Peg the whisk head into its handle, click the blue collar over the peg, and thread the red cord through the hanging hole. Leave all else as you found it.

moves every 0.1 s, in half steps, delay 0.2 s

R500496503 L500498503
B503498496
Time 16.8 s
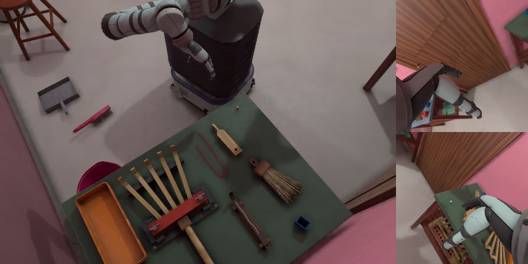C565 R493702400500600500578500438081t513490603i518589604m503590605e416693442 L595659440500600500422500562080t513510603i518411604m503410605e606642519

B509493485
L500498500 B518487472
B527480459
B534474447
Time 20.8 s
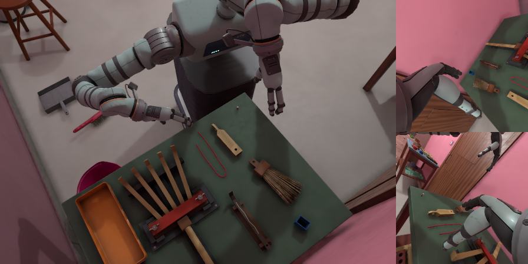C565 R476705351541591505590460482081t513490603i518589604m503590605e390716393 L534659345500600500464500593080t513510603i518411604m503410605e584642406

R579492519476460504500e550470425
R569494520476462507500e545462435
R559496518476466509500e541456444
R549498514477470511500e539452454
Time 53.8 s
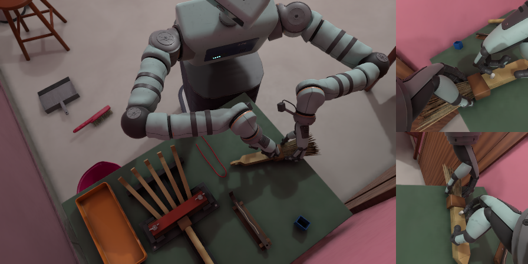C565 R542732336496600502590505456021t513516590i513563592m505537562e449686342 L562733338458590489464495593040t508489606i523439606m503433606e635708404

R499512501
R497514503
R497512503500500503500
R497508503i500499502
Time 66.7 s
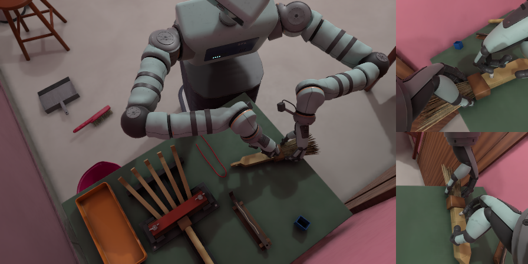C565 R542731337496600502590504456020t513516591i514561589m506536562e448686343 L562733338458590488464495593040t509489606i523438606m503433606e634708404

hold
Ri498505505
hold
Ri498506505
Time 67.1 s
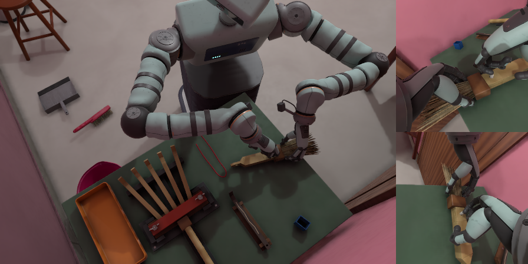C565 R542732337496600502590504456020t513516591i514561589m506536562e448686343 L562733338458590488464495593040t509489606i523438606m503433606e634708404

hold
hold
R497512500i498507504
R499516499
R499518499i498508504
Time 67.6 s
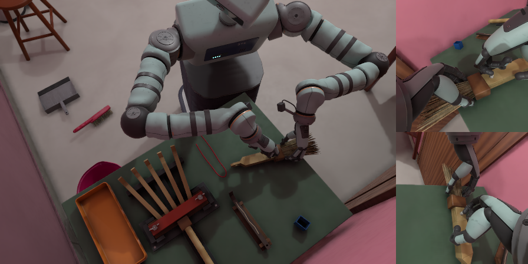C565 R542732337496600502590504456020t513516591i514561591m506536562e448686343 L562733338458590488464495593040t509489606i523438606m503433606e634708404

R497518500
R497518500
R499518499i498508504
R499518499
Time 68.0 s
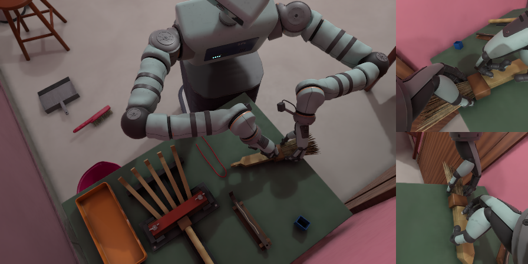C565 R542733337496600502590504456020t513516591i514562591m506536562e448687342 L562733338458590488464495593040t509489606i523438606m503433606e634708404

R499516499i498509504
R499502499
R499486499
R499474499i498509503
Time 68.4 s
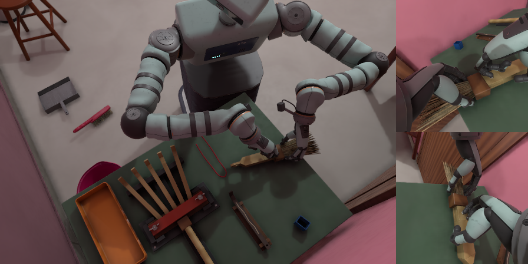C565 R542733337497600502590504456021t513516591i514562591m506536562e448687342 L562733339458590488464495593040t509489606i523438606m503433606e634708404

R499470501
R498478504i501496498
Ri501493497
Ri501493497
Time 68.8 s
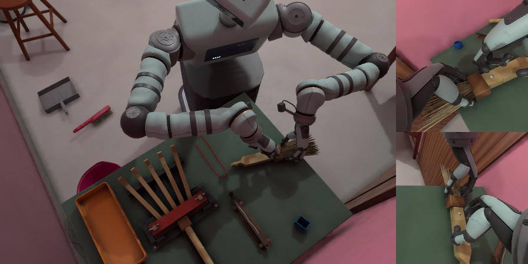C565 R542729336495600502589505456025t513516591i512571595m506536562e448684343 L562734338458590488464495593040t509489606i523439606m503433606e635708404

hold
hold
hold
hold
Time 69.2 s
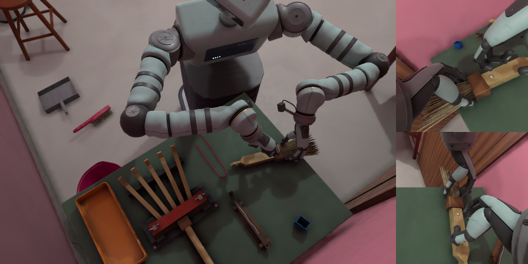C565 R541728337495600502589505456021t513516591i513563591m506536562e448684343 L562733338458590488464495593040t509489606i523439606m503433606e635708404

R500478500
R503458494499500501500
R518462466487500507500 L499498501
R533478436476502509500 L499494501
R544490419470502512500 L500486503
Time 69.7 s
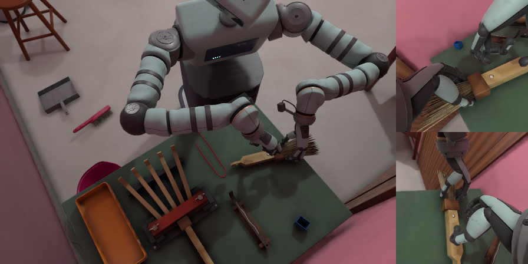C565 R542723335494600500589506455021t513516591i513563591m506536562e449681343 L562733338458590488464495593040t508489606i523439606m503433606e635708404

R549496409466502513500e576498499 L501476504500498500500
R549498406464504515500 L505468509499492499500
R547498408464502515500 L508464512500490497500
R547502408463502513500 L508462512501488499500
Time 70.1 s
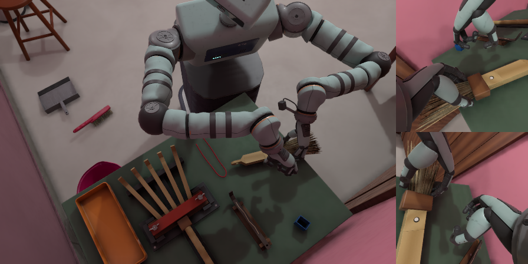C565 R553721312482595476588505452021t513516591i513563591m506536562e467679343 L563729339459590487461496592040t507489606i523439606m503433606e635704404

R547502408463502513500 L508464512501488499500
R544502413466502513500 L507468510501490499500
R538500424469502511500 L505472509501492499500
R528500443474500508500 L504478507500494500500
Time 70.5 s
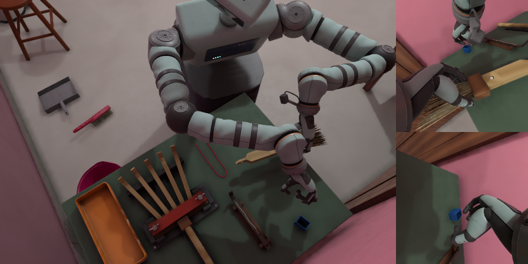C565 R562721293472586457587503450021t513516591i513563591m506536562e480682345 L565723341461591485454495589040t507489606i522439606m503433606e635699404

R518500464483500505500 L501484504500496500500
R506498483
hold
R497498503497500500500
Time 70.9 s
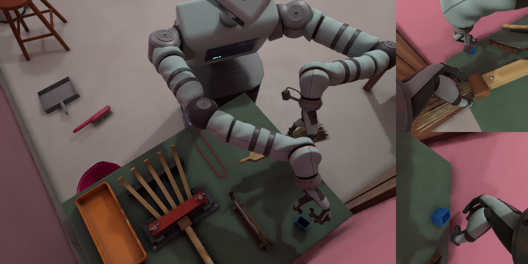C565 R568722282467577445586501449021t513516591i513563591m506536562e495686350 L566719342462591484451495587040t507489606i523439606m503433606e635694404

R497498503 L499496501
hold
hold
hold
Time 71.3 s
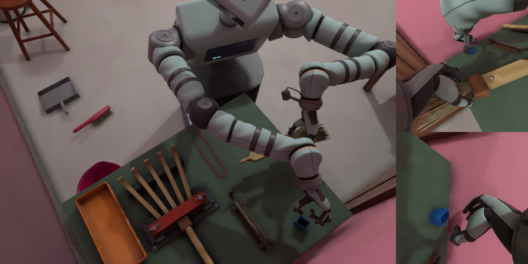C565 R568722281467576444586500449021t513516591i513563591m506536562e496686350 L566719342462591484451495587040t507489606i523439606m503433606e635694404

L496498501
R494498503 L494498500
hold
L496496501
R496496504
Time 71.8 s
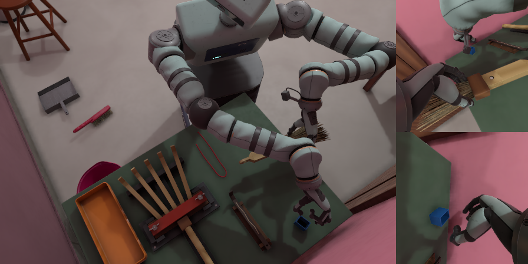C565 R567722281467576444586500449021t513516591i513563591m506536562e495686350 L566719341462591484451495587040t507489606i522439606m503433606e635695404

hold
Ri500500501
Rt501497506i500505508m499501508
Rt501489512i501515513m498509527
Rt500479512i502519511m498534540
Rt501478507i504519505m499545534
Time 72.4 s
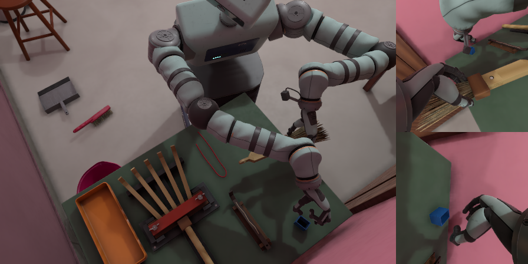C565 R567722281467576444586500449024t514514594i513566597m505536567e495686350 L566719341462591484451495587040t507489606i523439606m503433606e635694403

Rt500485501m500542516
Rt499493499i503505499m500525502
Rt498497499m500513499
hold
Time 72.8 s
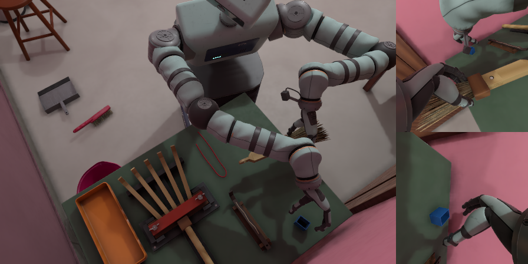C565 R567722281467576444586500449080t515492604i517588604m504581606e495686350 L566719341462591484451495587040t507489606i523439606m503433606e635694403

Ri500501500
Rt500501501i500499501m500499500
R496506504t500511501i500489501m500493500
R496520504t500516501i500484501m500488500
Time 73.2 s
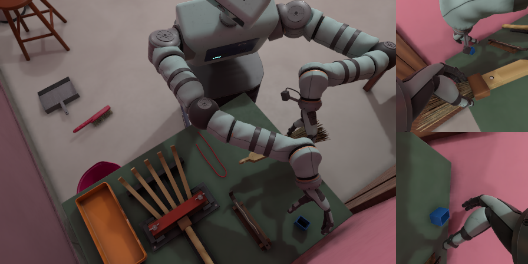C565 R567722281467576444586500449081t513490603i518589604m503590605e495686350 L566719341462591484451495587040t507489606i522439606m503433606e635694403

R496528501t500511501m500488500
R497532503t500508500i500496500m500488500
R496530504i500496500m500495500
R496526504t500502498m500495500
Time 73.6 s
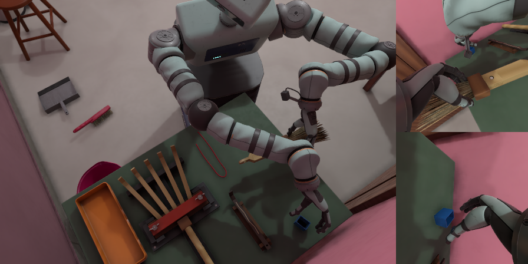C565 R567727281467576444586501449060t512504607i518574605m503578605e495689349 L566719341462591484451495587040t507489606i522439606m503433606e635695403

R496516504t500498500i500496500
R497504503t501510500i500490499m500493499
Rt500502500i500498500m500499500
Rt501512499i500494500m500497500
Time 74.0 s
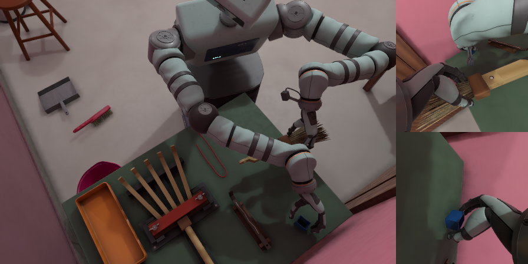C565 R567732282467576444586500449053t512506605i518571605m503572605e495692349 L566719341462591484451495587040t507489606i522439606m503433606e635694403

Rt500498500i500505501m500502501
Rt500497500i500504500m500501500
hold
Rm500501500
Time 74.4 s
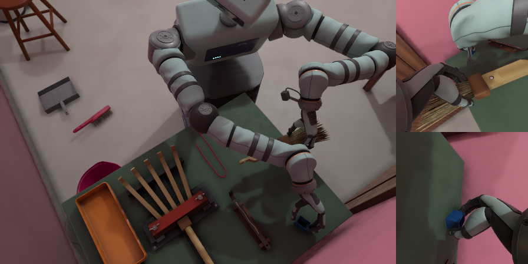C565 R567733281467576444586500449044t513512605i518567606m503569605e495692349 L566719341462591484451495587040t507489606i522439606m503433606e635694403

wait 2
Rt501507500i500493500m500493500
Rt502520500i501492502m500491502
Rt502524498i501484498m500485496
Rt503525496i500484497m500485495
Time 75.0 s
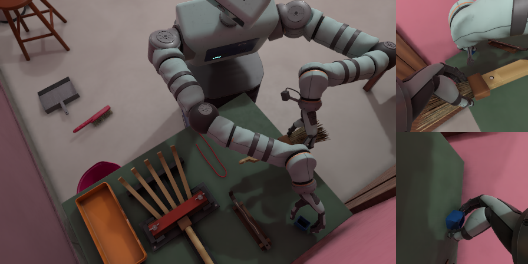C565 R567732281467576444586500449043t513511605i518567605m503567606e495692349 L566719341462591484451495587040t507489606i522439606m503433606e635694403

Rt503527492i500484496m500485494
Rt502528492i500484496m500485494
Rt501528492
hold
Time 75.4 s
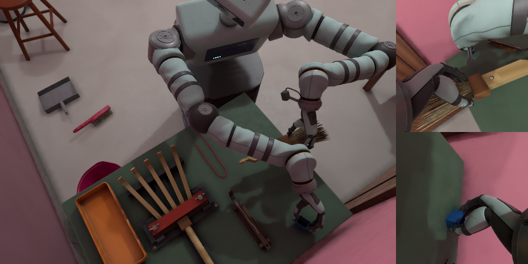C565 R567732281467576444586500449030t514519606i519562605m503560604e495692349 L566719341462591484451495587040t507489606i523439606m503433606e635694403

Rt501529492
Ri499485496
hold
hold
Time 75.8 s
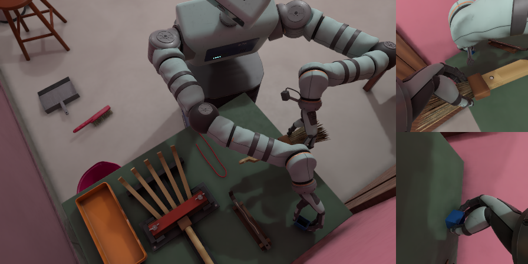C565 R567732282467576444586501449029t513518606i521561605m503559604e495692349 L566719341462591484451495587040t507489606i523439606m503433606e635695403

R494474503e506486503
R493452504500502497500e499474501 L499496501500498500500
R477440514509504489500 L497494503
R458438523519508479500 L497494503
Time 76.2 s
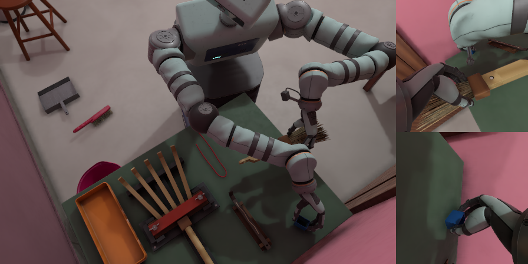C565 R567729281467576444586500449029t513517606i521560605m503559604e494688349 L566719341462591484451495587040t507489606i523439606m503433606e635694403

R438458531528512468500 L497494503501500501500
R426482538535514461500
R421492539538514458500 L499494501501498501500
R421494539538514458500
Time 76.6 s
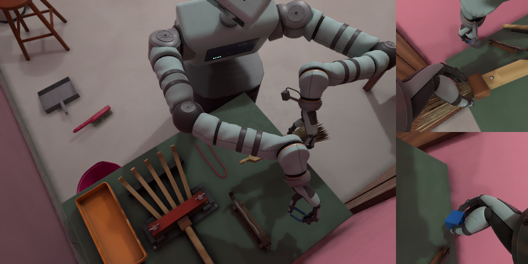C565 R558720287479589459582493443029t513517606i521560605m503559604e474683343 L566719342461591484450494586040t507489606i522439606m503433606e635694404

R421496542538516458500e387510497
R421498542538516458500 L497496503501498501500
R420498541539514460500 L498494504
R421498539539514460500
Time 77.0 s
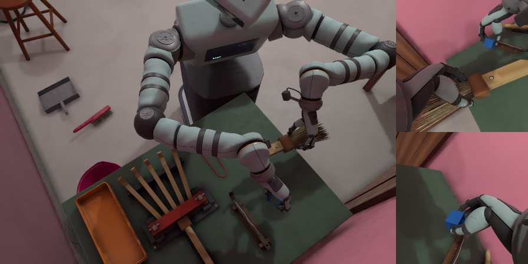C565 R542720297507599485571485431029t513517606i521560605m503559604e448685343 L566719342461591484449493586040t507489606i522439606m503433606e635694403

R423498541538516458500
R421500542539516457500
R421500542539514457500 L500496503500498503500
R424502542538514458500 L500494503
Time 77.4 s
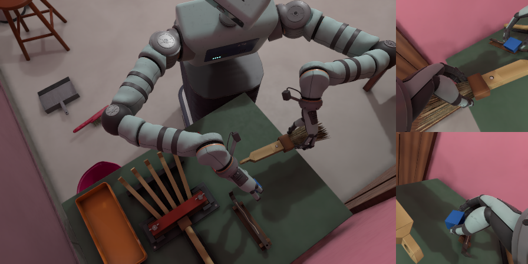C565 R526720307538592510557485419029t513517606i521560605m503559604e424689351 L566719342461591484449492585040t507489606i522439606m503433606e635694404

R437502541532512464500
R457500536528510471500
R489500529519506482500
R518500522507502493500
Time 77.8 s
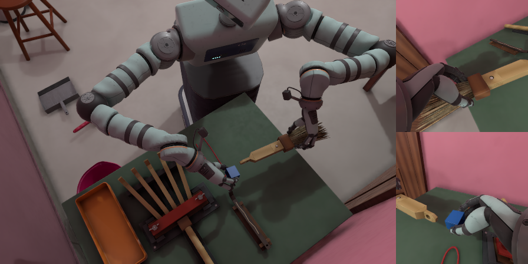C565 R512720316564573526545492411029t513517606i521560605m503559604e408690363 L566718342460590484448492585040t507489606i522439606m503433606e635694404

R521498513
hold
hold
hold
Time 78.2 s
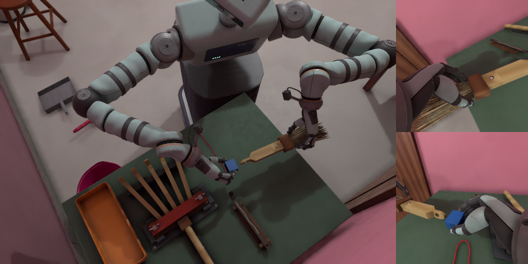C565 R514720319568567528543494410029t513517606i521560605m503559604e408691362 L566718342460590484448492585040t507489606i522439606m503433606e635694404

hold
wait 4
R503496503 L501496504
R504496502
L503496503
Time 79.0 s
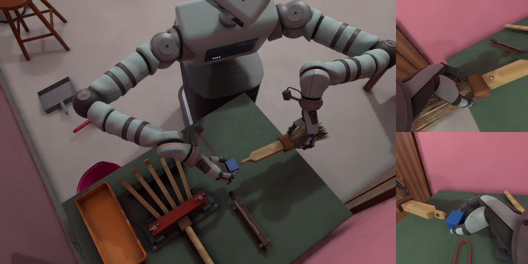C565 R514720320568567528543494410029t513517606i521560605m503559604e408691362 L566718342460590484448492585040t507489606i523439606m503433606e636693404

hold
hold
R503498503506498497500 L496496501
R506500503513496496500 L494496500
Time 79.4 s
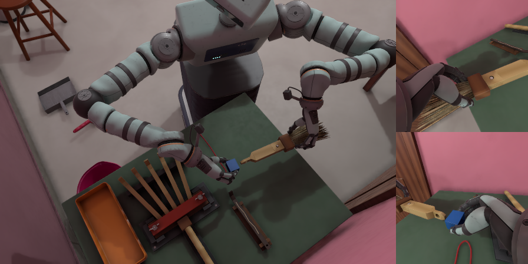C565 R515720319568567528543494410029t513517606i521560605m503559604e408691362 L566718342460590484448492585040t507489606i522439606m503433606e636693404

R508500503513496496500 L492496497
R511498506510496496500 L489496497
R515496507506498497500e512504489 L485496495
R520496512e516498488 L480496494
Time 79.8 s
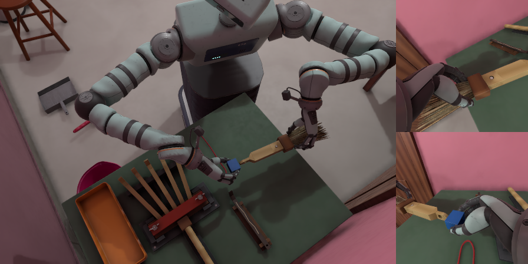C565 R516720320569563535546500411029t513517606i521560605m503559604e410693360 L565718341460590484448492585040t507489606i522439606m503433606e634693402

R522496515 L479496492
R522498512 L479496492
R524498513 L476498492
R528496515 L473496490
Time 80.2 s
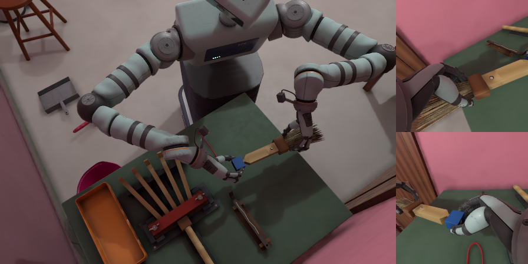C565 R520720322570562537546501411029t513517606i521560605m503559604e413692358 L560718339460590484448492585040t507489606i523439606m503433606e631693398

R531496518 L469496488
R532496519 L466498488
R529496516 L472496491
R521496513 L480496494
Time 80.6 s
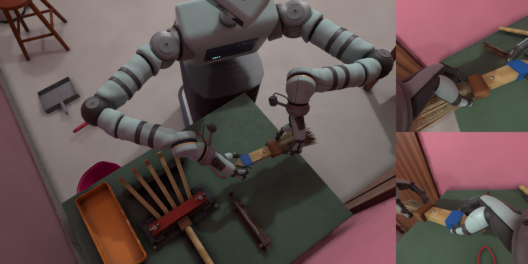C565 R527720325570562537546501411029t513517606i521560605m503559604e417693355 L554718336460590484448492585040t507489606i522439606m503433606e625693392

R515496510 L485496495
R514496509 L487496495
L493496498
hold
